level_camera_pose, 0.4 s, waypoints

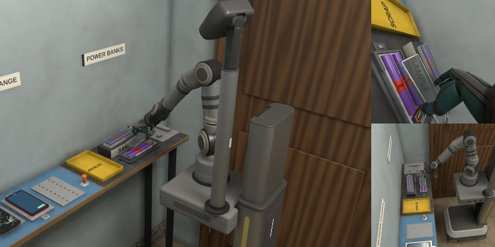R -157 882 1703, 7 94 33, -90 -9 43, 27, tips 12 13 104, 12 68 105, 5 38 53. Base. Camera 953, 2 43 90, 100 -5 0
R461721676507594533410491543027t500500500i500500500m500500500 B500500500

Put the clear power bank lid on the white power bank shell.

R459725669512594532418491557012t501517497i502483497
